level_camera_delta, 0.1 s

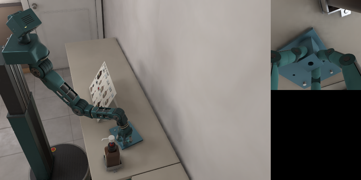R -40 1301 983, -14 98 13, -84 -19 50, 27, tips 0 -27 152, 9 5 151, -23 13 151. Base. Camera 1377, 2 66 75, 100 -3 0

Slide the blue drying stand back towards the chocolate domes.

R506498515500504500485t500527487i472485477m533481479 B500500500
